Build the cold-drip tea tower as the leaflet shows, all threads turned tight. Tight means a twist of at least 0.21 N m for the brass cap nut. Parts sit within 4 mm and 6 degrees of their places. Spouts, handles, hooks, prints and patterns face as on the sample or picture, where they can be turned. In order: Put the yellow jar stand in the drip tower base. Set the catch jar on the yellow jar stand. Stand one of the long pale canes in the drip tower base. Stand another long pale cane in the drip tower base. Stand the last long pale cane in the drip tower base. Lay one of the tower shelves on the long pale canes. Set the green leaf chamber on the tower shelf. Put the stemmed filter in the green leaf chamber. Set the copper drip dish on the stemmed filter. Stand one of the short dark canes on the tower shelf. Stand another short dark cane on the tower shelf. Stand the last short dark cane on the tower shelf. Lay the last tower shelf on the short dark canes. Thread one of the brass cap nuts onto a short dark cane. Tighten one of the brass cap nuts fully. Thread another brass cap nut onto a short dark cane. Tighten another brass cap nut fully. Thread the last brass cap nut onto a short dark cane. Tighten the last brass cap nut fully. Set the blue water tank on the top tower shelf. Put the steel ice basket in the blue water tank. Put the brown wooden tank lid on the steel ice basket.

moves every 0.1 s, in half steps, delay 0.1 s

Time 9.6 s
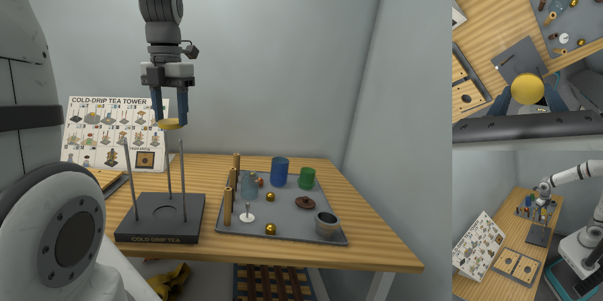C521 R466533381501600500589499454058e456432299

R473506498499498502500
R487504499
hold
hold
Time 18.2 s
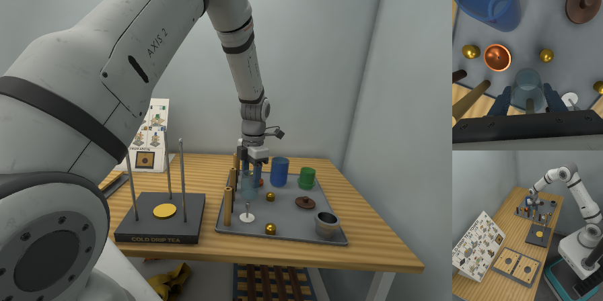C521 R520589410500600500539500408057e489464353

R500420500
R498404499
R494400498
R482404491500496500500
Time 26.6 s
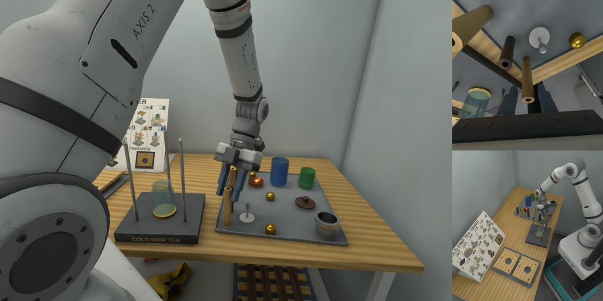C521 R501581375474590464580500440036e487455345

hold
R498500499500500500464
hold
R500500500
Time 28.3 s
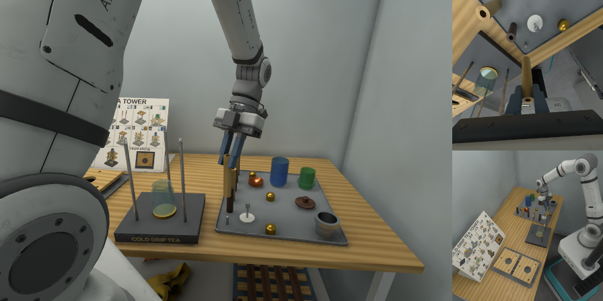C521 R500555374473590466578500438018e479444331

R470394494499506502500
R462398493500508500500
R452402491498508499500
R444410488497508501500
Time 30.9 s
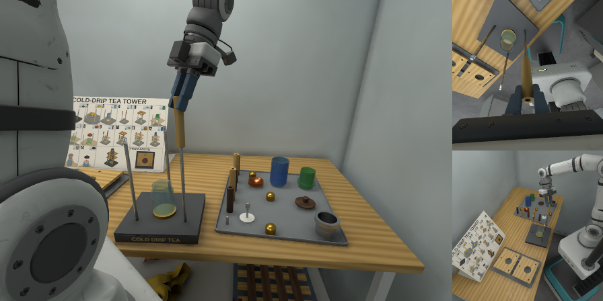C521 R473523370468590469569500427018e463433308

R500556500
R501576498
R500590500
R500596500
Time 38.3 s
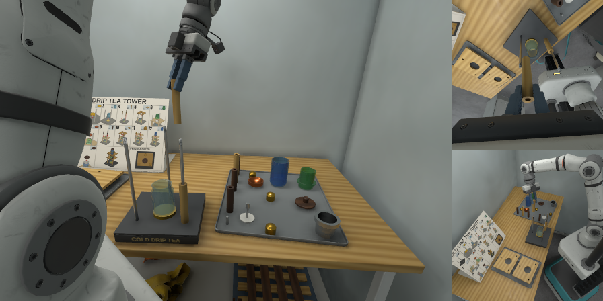C521 R465516397469590469569500428019e464440327

R466490493500502500500
R480498496
hold
hold
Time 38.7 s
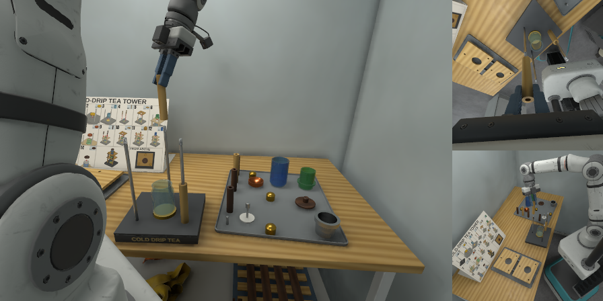C521 R459514395468590470569499427019e461438324

hold
R502514501
R502526501
R500530500
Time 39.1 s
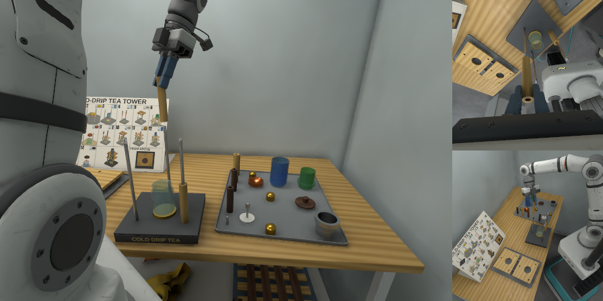C521 R459516395468590470569500427019e461438325

R500528500
R500526500
R500522500
R500512500
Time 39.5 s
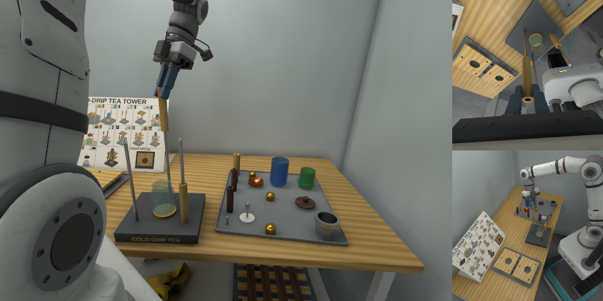C521 R459523396468590469569499427019e462439327

hold
hold
R500514500
R500534500
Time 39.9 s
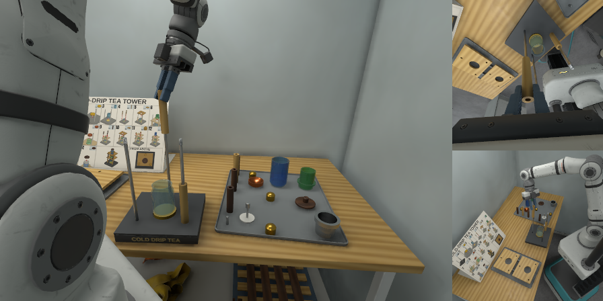C521 R459523396468590470569500427019e462439327

R500558500
R500576500502500501500
R500588500
R500594500
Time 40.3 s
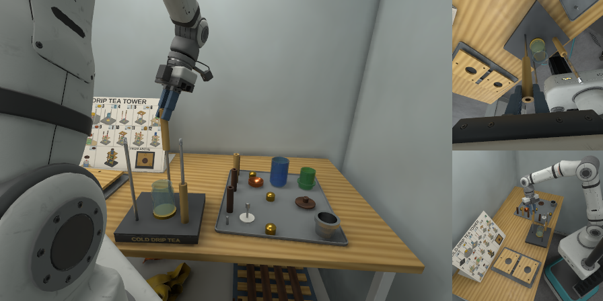C521 R459537395468590470569500427019e463441331

R500598500
R500598500
R500594500
R500588500
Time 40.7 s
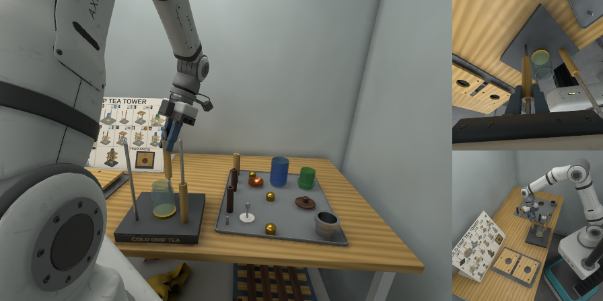C521 R459559395468590470569500427019e464446340

R500572500
R500554500
R501536498
R501522498
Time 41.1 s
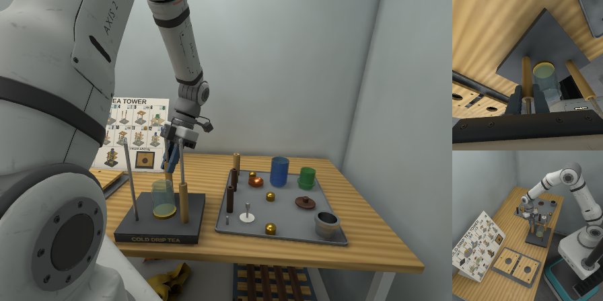C521 R459573395468590470569500427019e466453349

hold
R500504500
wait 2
R500504500500500500513
hold
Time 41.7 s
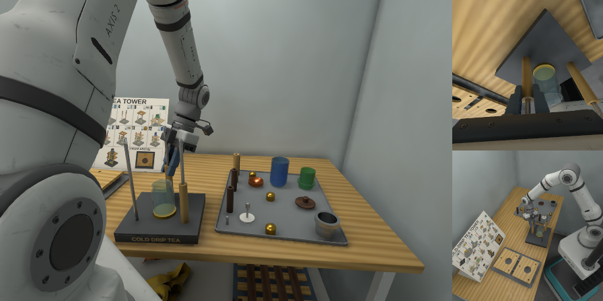C521 R459575395468590470569500427019e466454350

hold
hold
hold
hold
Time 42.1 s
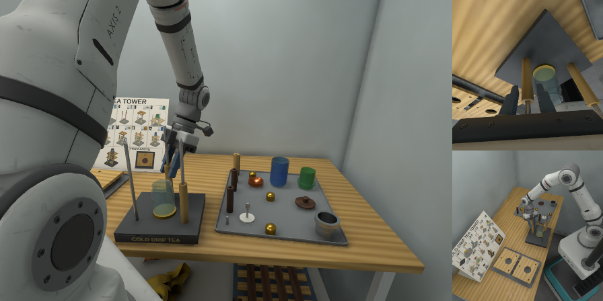C521 R459575395468590470569500427032e466454351

R500490500
R500472500
R500446500
R500420500
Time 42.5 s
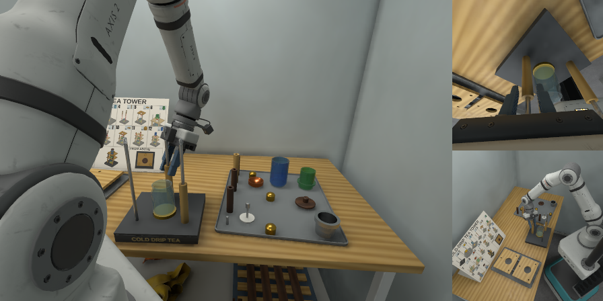C521 R459573395468590470569500427032e466453349

R500402500
R500396500
R500402500
R500416500
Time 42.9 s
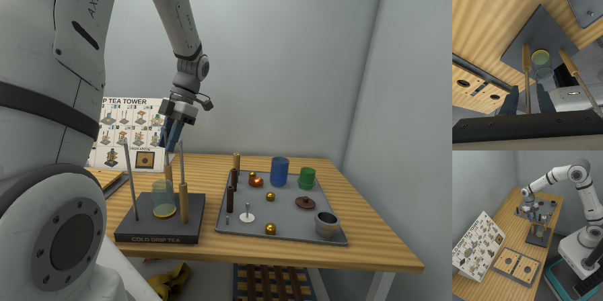C521 R459553396468590470569500427032e464445338

R504436501
R510458508
R529484520
R552506538500498500500
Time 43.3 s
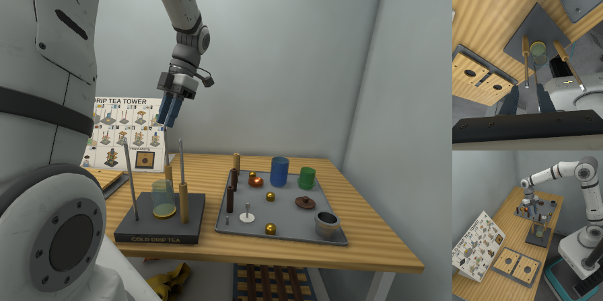C521 R460538396468590470569500427032e463442333

R568526551500496500504
R578538559500496500500
R579544560
R579546560500496500500
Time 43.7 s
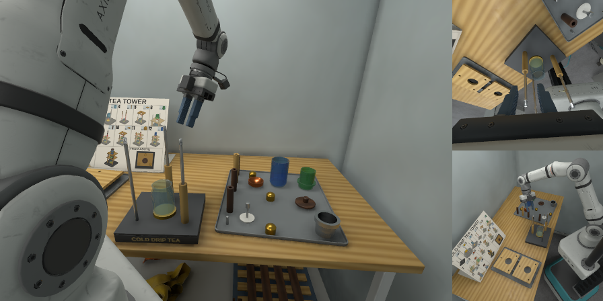C521 R474542406468590469570500429036e470449343

R579550560501496498500
R580552558501496498500
R576554557
R575556556500496500500
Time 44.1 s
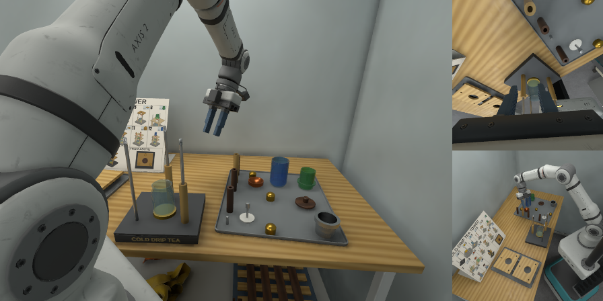C521 R491553419469590468572500431036e480463357

R566554550
R555548541501496498500
R540538529
R523528518
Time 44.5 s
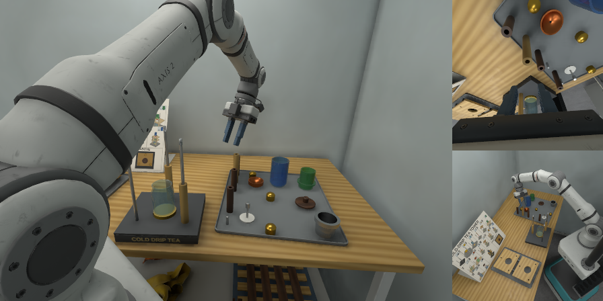C521 R506565429470590467574500432036e488481368

R511516509
R503506503500498500500
hold
R500500500
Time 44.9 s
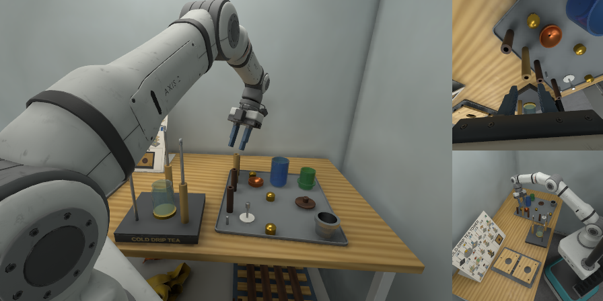C521 R509569432471590467574500433036e490487370

hold
hold
R498514499502500501500
R498530499
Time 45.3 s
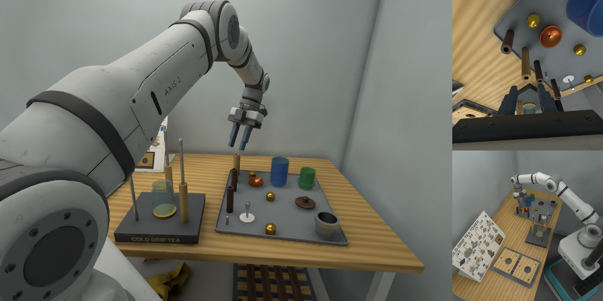C521 R509569432471590467575500433036e490487370

R500542500
R500544500
R500538500
R500528500
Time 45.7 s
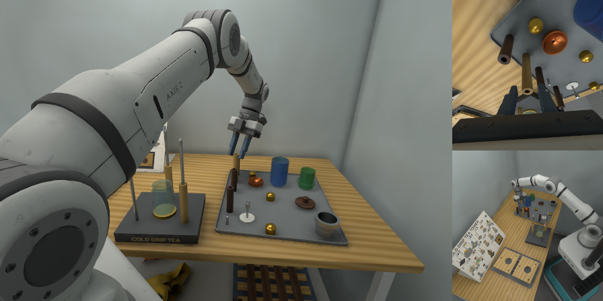C521 R509578432470590467575500433036e491490372

R500514500
R500504500
hold
hold
R500500500501500498464
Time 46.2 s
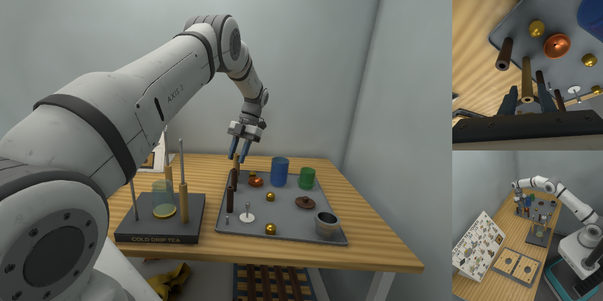C521 R509581432470590467575500433036e491492372

hold
R498498499500500500500
hold
hold
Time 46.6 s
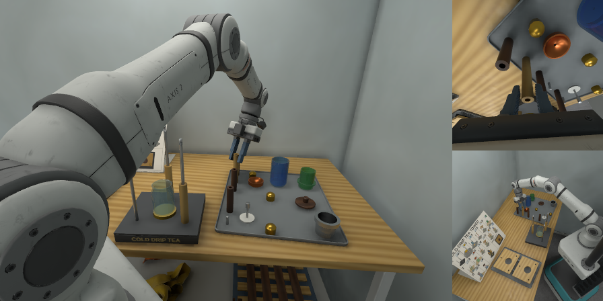C521 R509581432471590468575500433019e491492372

hold
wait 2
R500490500
R500474500
R500458500
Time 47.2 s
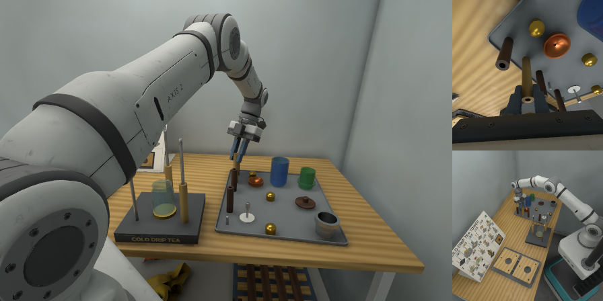C521 R509580432471590467575500433019e491491372

R500448500
R499446497
R496448494
R483450483
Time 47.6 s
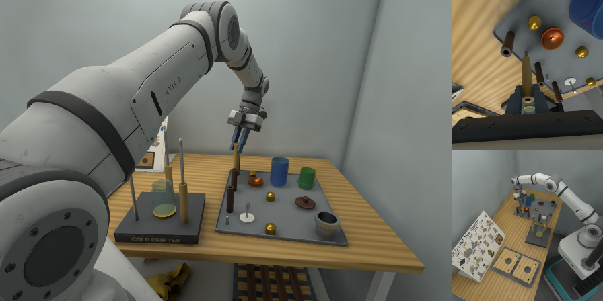C521 R509570432471590468575500433019e490487370

R465444469500502500500
R448438453
R438436440
R435438437499502502500
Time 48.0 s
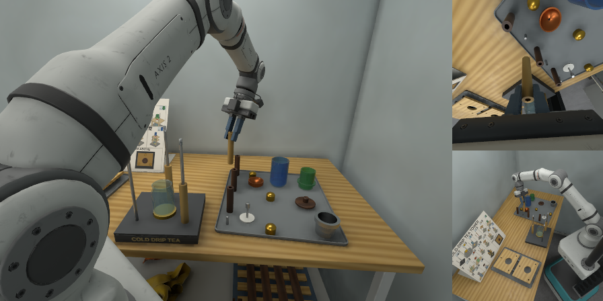C521 R502558426471590468574500433019e485473363

R433440436497504501500
R433442436
R431442436500502500500
R429442435500502500500
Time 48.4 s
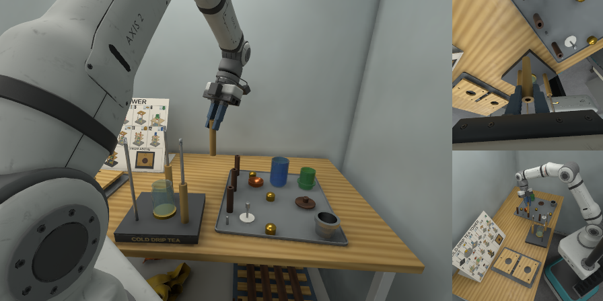C521 R488545412470590468573500431019e476456350

R430444433499504502500
R429446435
R431446436497502501500
R429446435498502499500
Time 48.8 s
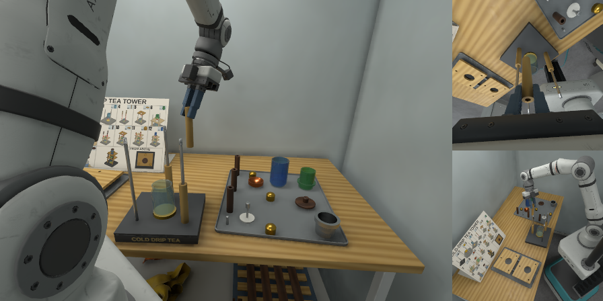C521 R470532396469590469571500430019e465441329

R429448435500504500500
R430448433
R430450433499502502500
R436458440497502501500
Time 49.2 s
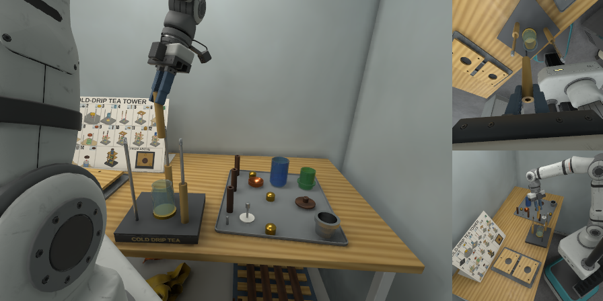C521 R457522384469590470570500428019e460435316

R445466450497502501500
R457478461499502502500
R472490474
R484496485
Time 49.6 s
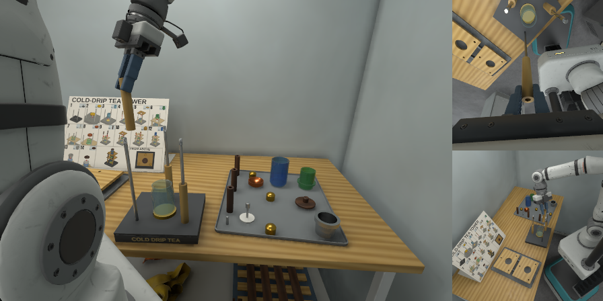C521 R445514373468590470569500427019e456432302

hold
hold
hold
R500512500
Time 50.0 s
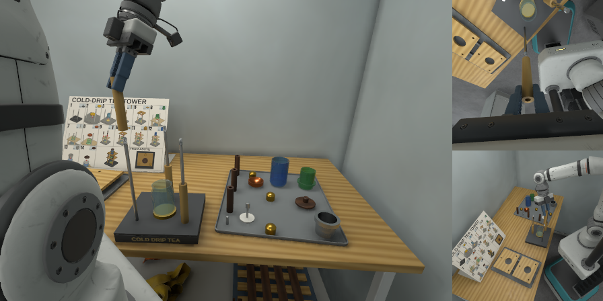C521 R443514371468590470569500427019e456432300

R500526500
R499530502
R500528500
R500526500
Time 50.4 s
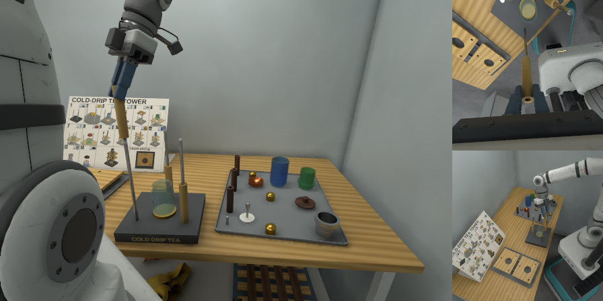C521 R442519371468590470569500427019e456432302

R500522500
R500512500
hold
hold
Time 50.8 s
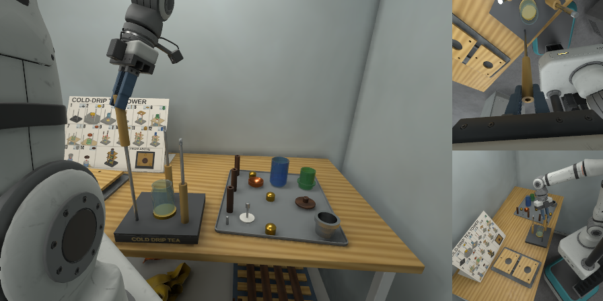C521 R442523371468590470569500427019e456432304

R500514500
R500534500
R500558500
R500576500
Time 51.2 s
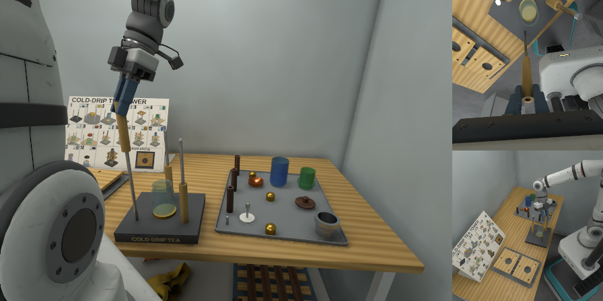C521 R442528371468590470569500427019e456432305

R499588502
R499594502
R500598500
R500598500
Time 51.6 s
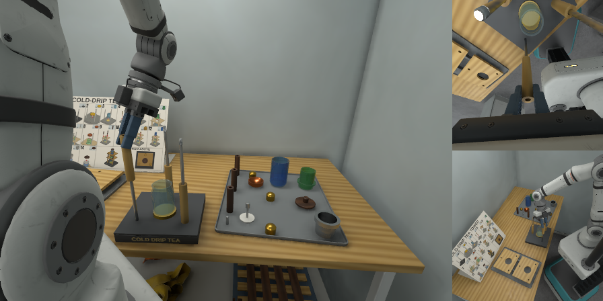C521 R442548371468590469569500427019e457435315

R500594500
R500588500
R500572500
R500554500
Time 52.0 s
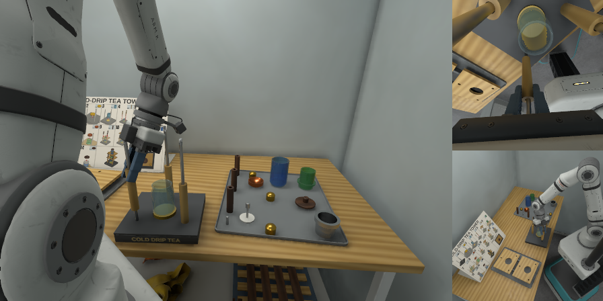C521 R442568371468590469569500427018e457441330

R502536501
R500522500
R500510500
hold
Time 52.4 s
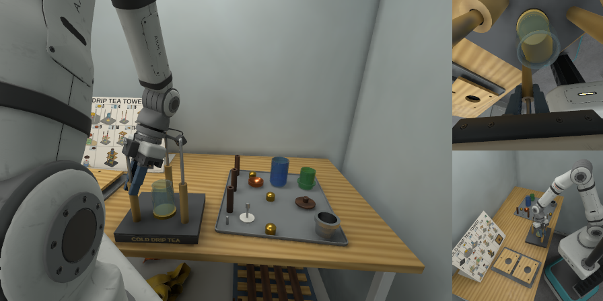C521 R442575371468590470569500427018e458444337

hold
R500504500500502500514
hold
hold
hold
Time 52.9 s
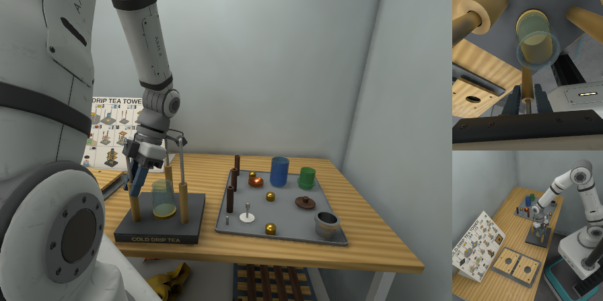C521 R442575371468590470568500427032e458445338

R501488498
R500472500
R500450500
R500426500
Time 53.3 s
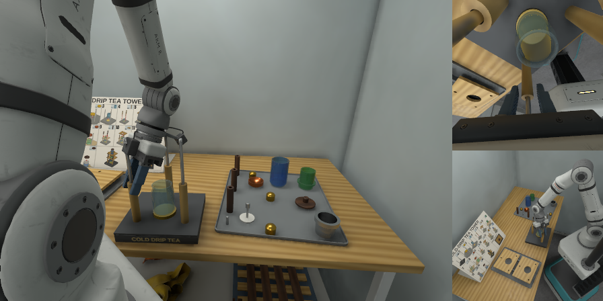C521 R442573371468590470568500427032e458443335

R500406500
R500398500
R499398497
R500404500
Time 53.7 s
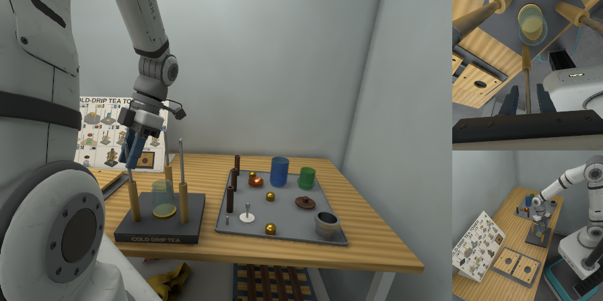C521 R442554371468590470568500427032e457437321

R496420500500498500500
R486442503501494498500
R465470506504490495500
R444502510507484492500
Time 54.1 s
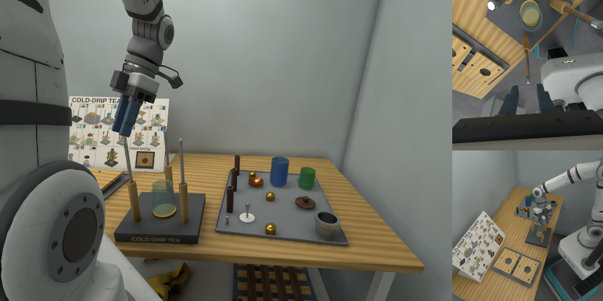C521 R441536371469590470569500428032e456433310

R429530515510480491538
R422550516513478490500
R420562515513476490500
R423568514514476493500
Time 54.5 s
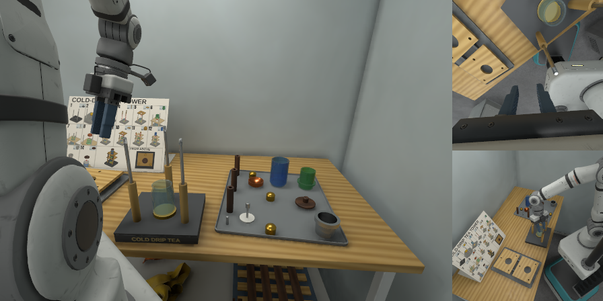C521 R427541374480594473579500439036e451434313

R427572516514478493500
R429576515516478493500
R429578515516476493500
R432580514515476495500
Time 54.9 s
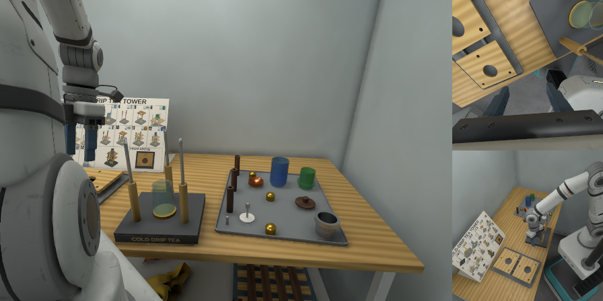C521 R411557377490597480588499453070e441438323

R436580515515476495500
R443580514517476496500
R450576512517478496500
R463566511516478498500
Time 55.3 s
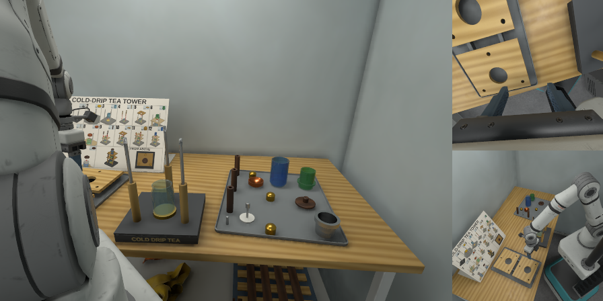C521 R397574381498599490596499470070e429446333

R475552507513482499500
R488536504509488499500
R495520502504494500500
R500508500
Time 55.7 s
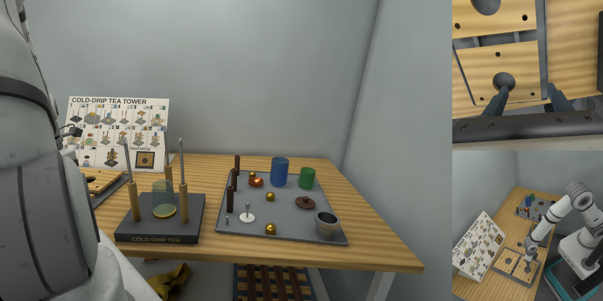C521 R391587382500600499599500484070e420452338

hold
hold
hold
R500512500
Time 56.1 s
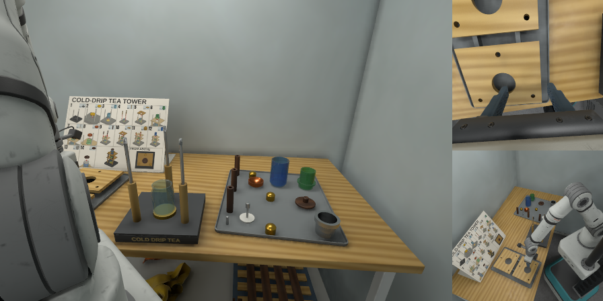C521 R391587382500600500599500484070e420452338

R500526500
R500538500
R500542500
R500536500
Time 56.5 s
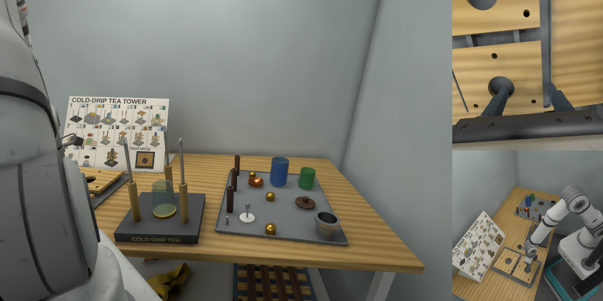C521 R391593382500600500599500484070e418455341

R500524500502500501500
hold
R500502500
hold
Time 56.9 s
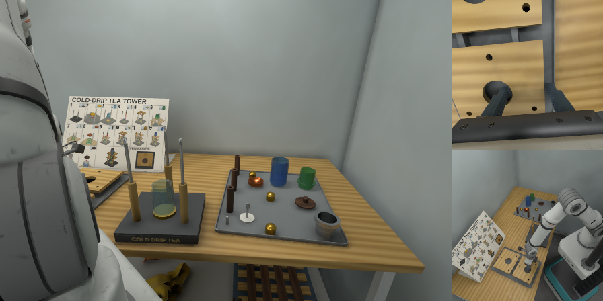C521 R391598382500600500599500484070e416458344

hold
R500500500500500500460
R500500500500500500460
R500500500500500500460
hold
R501498498500500500460
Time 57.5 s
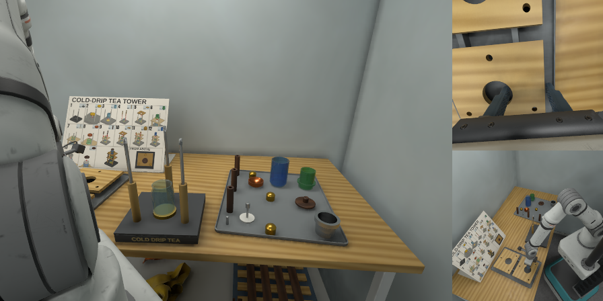C521 R391598382500600500599500484060e416458344

R500498500500500500490
R500496500500500500490
R500482500500500500490
R500460500
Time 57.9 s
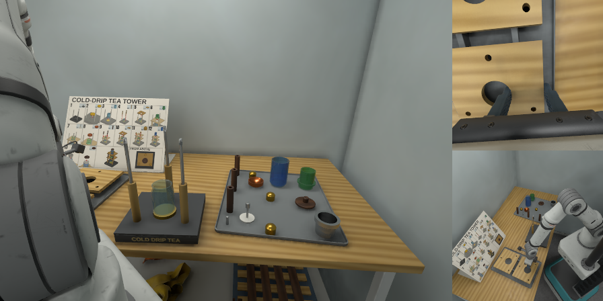C521 R391598382500600500599500484055e416458344

R503430499
R506408500
R517396500500498500500
R528394500
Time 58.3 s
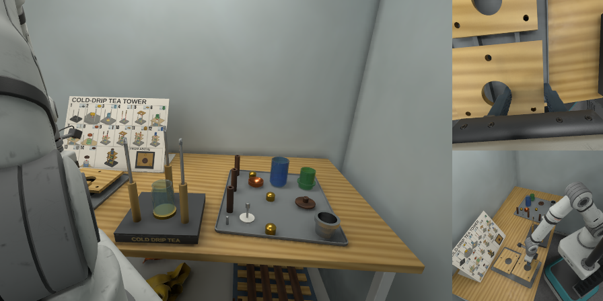C521 R391584382500600500599500484055e422450336

R542398497500498500500
R553404497500496500500
R565412498500496500500
R574418499500496500500
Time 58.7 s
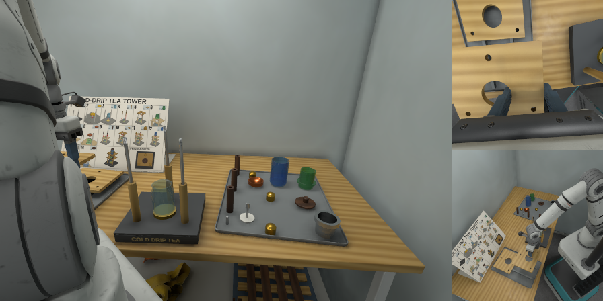C521 R402560382500600501599500487055e437438319

R582426501498496499500
R587432498
R593440499500498500500
R598446498500496500500
